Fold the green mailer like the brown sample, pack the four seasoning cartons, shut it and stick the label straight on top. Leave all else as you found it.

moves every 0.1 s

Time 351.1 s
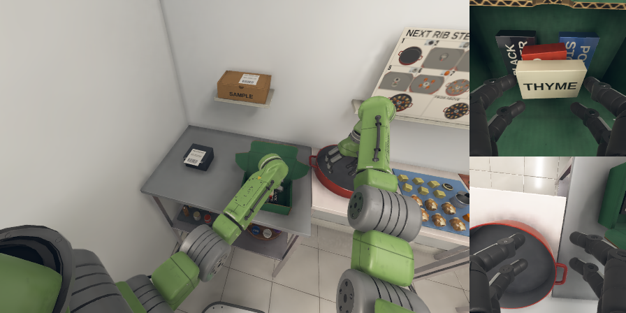C547 R604633365500600500401500514053t518466646i518535647m482536646r482465646e576585293 L537667369509591540402500522085t518553647i518452647m482459647r482542647e484617284

Lt500499500r500509500
Lt500497500
Lt500497500
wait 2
L499498499
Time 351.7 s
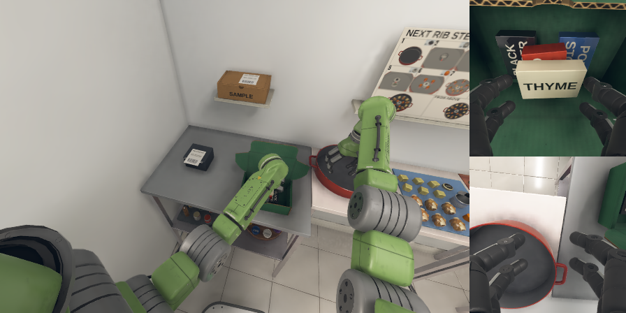C547 R604633365500600500401500514053t518466646i518535647m482536646r482465646e576585293 L537667369509591540402500522086t518551646i518449647m482449646r482551647e484617284

L499495499
L499489499
L498483498
L498481497
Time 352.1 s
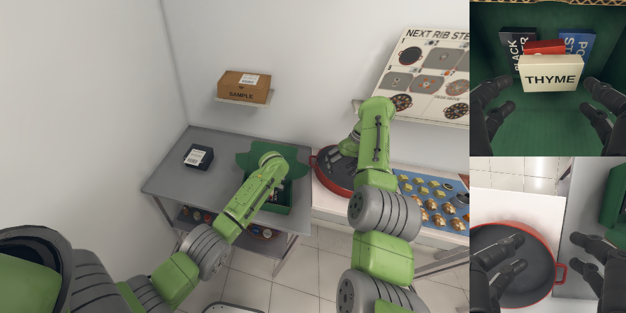C547 R604633365500600500401500514053t518466646i518535647m482536646r482465646e576585293 L537663369509591540402500522086t518551646i518449647m482449646r482551647e484616284

L498484495
L498488496
hold
hold
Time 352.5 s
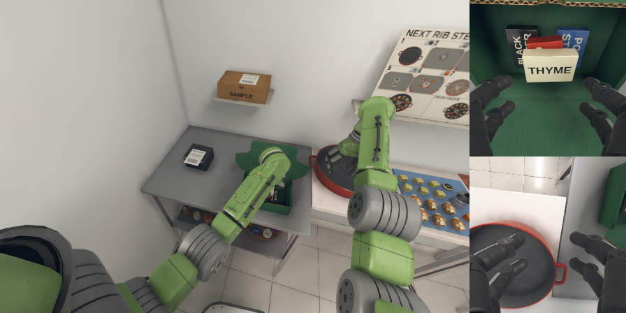C547 R604633365500600500401500514053t518466646i518535647m482536646r482465646e576585293 L537658368509591540402500522086t518551646i518449647m482449646r482551647e484615283

hold
hold
R497502497501500503500t500502500i500497500m500498500r500502500 L499494497500504501500t500497500i500501499m500503500r500497500
R496506495502501508500t500508500i500492500m500492500r500508500 L500487495501509503500t500491500i500507499m500509500r500492500
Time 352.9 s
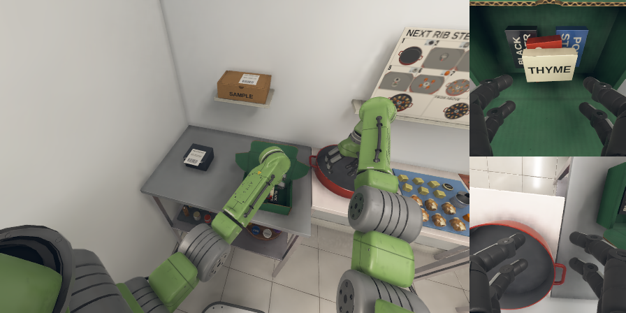C547 R603634364497600501401497514051t518467646i518534647m482535646r482466646e577585293 L537657367509591540403499526084t518550646i518450647m482450646r482549647e484615283

R492513491503502515500t500512500i500488500m500488500r500512500 L501475491502516507500t500488500i500511500m500512500r500488500
R486517487504502520500t500511500i500489500m500488500r500512500e512512489 L501466488502523510500i500512500m500512500r500488500
R475520484504502523500t500505500i500495500m500496500r500505500e507520484 L501457487502529512500t500494500i500512500m500512500r500488500
R465518483504502523500t500503500i500496500m500496500r500504500 L500453488502531513500t500494500i500512500m500512500r500488500
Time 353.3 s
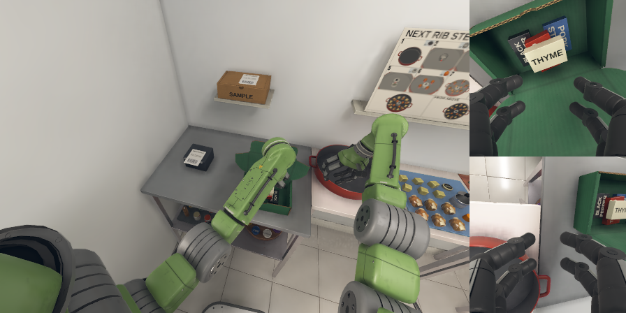C547 R595642360469595506406469516029t518478646i518523647m482524646r482477646e580591288 L538643363509591539419484556059t518538646i518463646m482465646r482536647e484612282

R455517484504502521500i500496499r500503499 L498449491502532513500t500490500i500512500m500512500r500488500
R448514486504502519500t500506499i500491498m500492498r500508498 L495447495502532513500t500488500i500512500m500512500r500488500e507479511
R445512491503502516500t500499500i500499500m500501500r500500501 L494447500502532514500t500488500i500506500m500505500r500495500e509478516
R444512496502502515500t500499501i500502501m500500501r500499501 L494450505503532514500t500495500i500505500m500505500r500495500e510475518
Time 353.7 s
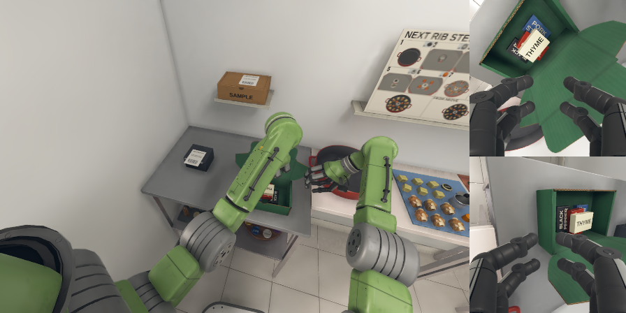C547 R574648355447584512418446517021t518480646i518518646m482521646r482481646e575599279 L537622362510592538457470585034t518525646i518475647m482476647r482524647e487604286

R448511499502501513500 L497460513502532514500t500496500i500504500
R455509499502501512500t500499500 L500471520502532513500t500497499i500507498m500507498r500492498
R466507499502501509500m500499500 L502482524502530512500t500498500i500502500m500501500r500499500
R477504499501500506500 L502488525503527511500t500497499i500504499m500505499r500495499
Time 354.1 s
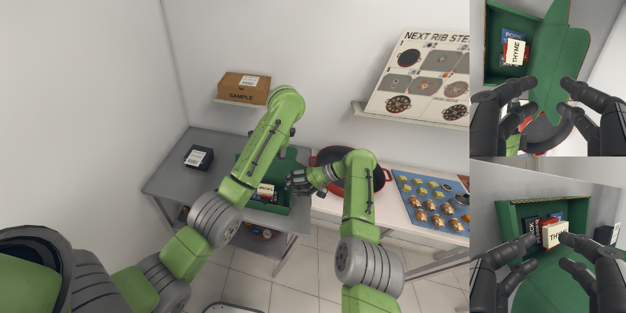C547 R558652355436575515427434517026t518479646i518521647m482522647r482479647e570605274 L537612370509593536503464593026t518522646i518479646m482480646r482520646e491595294

R489501499 L502494519502520508500t500500501i500498501m500498501r500503501
L501496512502513505500
Li500498501
Lr500501500
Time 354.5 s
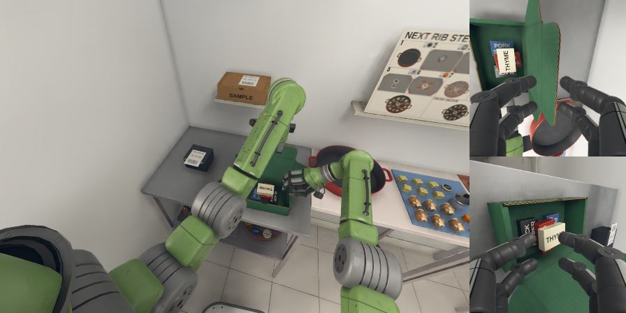C547 R556652355435574515428433517026t518479646i518521647m482521647r482479647e569605273 L538611375508593536521463590028t518522647i518478647m482479646r482522647e493592299

L498499498500500500500
hold
hold
hold
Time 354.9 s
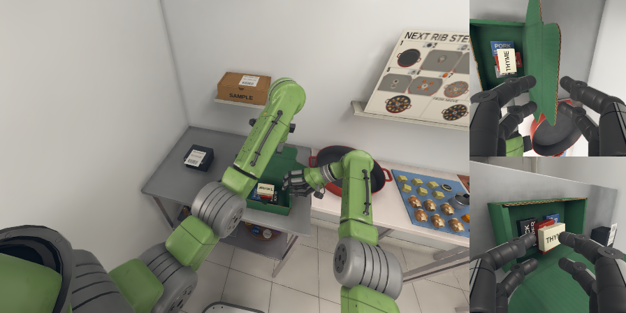C547 R556652355435574515428433517026t518479646i518521647m482521647r482479647e569605274 L538611375508593536521463591028t518522647i518478647m482479646r482522646e493592299

L499500499
R499499500
R499499500
R499499500
L499500499
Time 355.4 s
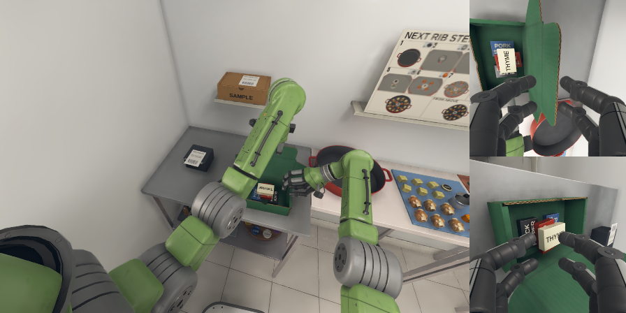C547 R556652355435574515428433517026t518479646i518521647m482521647r482479647e569605274 L538611375508593536521463591028t518522647i518478647m482479646r482522646e493592299

hold
hold
R498507499 L499501500
R498515498 L499505501
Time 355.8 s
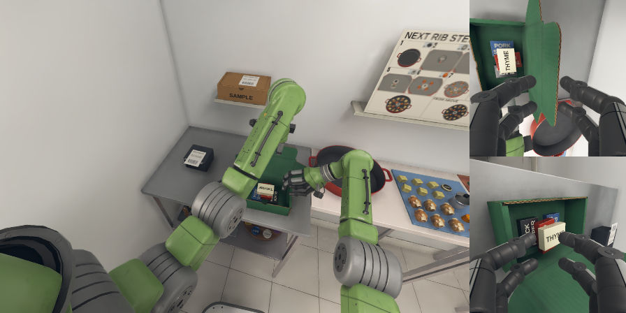C547 R556653356435574515428433517026t518479646i518521647m482521647r482479647e569606274 L538611375508593536521463591028t518522647i518478647m482479646r482522646e493593299

R498520498 L499510503
R498519499 L499514505
R498515499 L499516506
R498509499 L499516506
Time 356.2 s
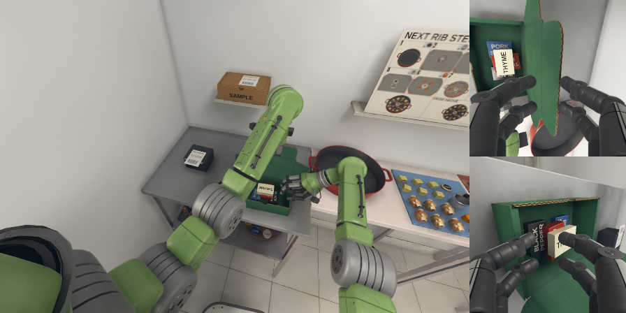C547 R556661355434574515428433516026t518479646i518521647m482521647r482481646e569609274 L538617378508593536521463591028t518522647i518478647m482479646r482522646e493595300

L499512505500500500500
Rt500499501r500496501 L499511503499500500500
Rr500495502 L499509502
Rt500498501r500494502
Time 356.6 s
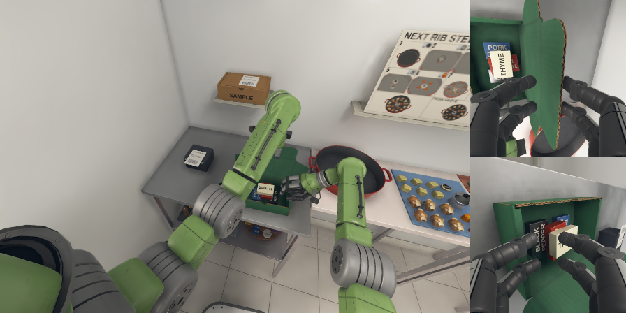C547 R556661356435574515427433516024t518481646i518521647m482521647r482483645e569609274 L538621380508593535521464591028t518522647i518478647m482479646r482522646e493597301

Rt500497501r500493502
Rr500492502
Rt500496501r500491502
Rr500491503
R499503498t500496501r500490503
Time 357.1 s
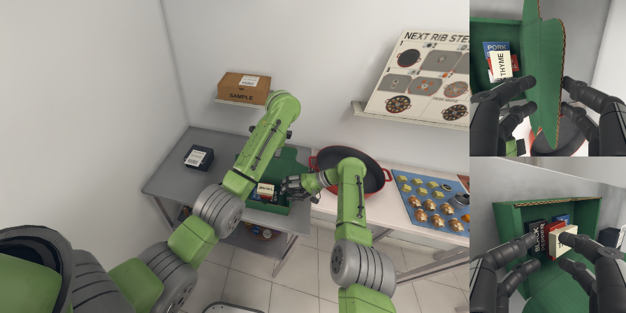C547 R556661356435574515427433516025t518480646i518521647m482521647r482482646e569609274 L538621380508593536521463591028t518522647i518478647m482479646r482522646e493597301

Rr500490503 L499498500
Rt500496501r500489503
hold
Rr500488503 L499500499
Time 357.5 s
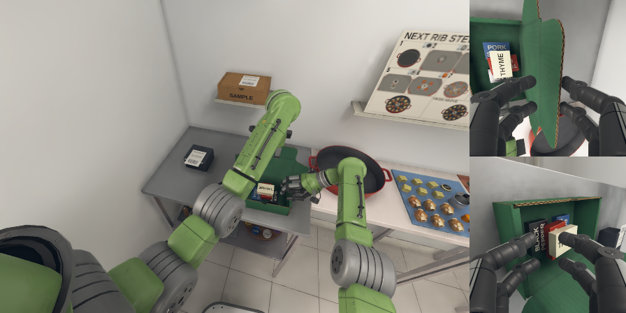C547 R556661356435575515427433516026t519479647i518521647m482521647r482481646e569609274 L538621380508593536521463591028t518522647i518478647m482479646r482522646e493596301

hold
Rt500496501r500487502 Lt500494500i500505500m500505500r500496500
hold
Rr500487502 Lt500494500i500505500r500496500
Rr500486503 Lt500494500i500506500m500505500r500496500
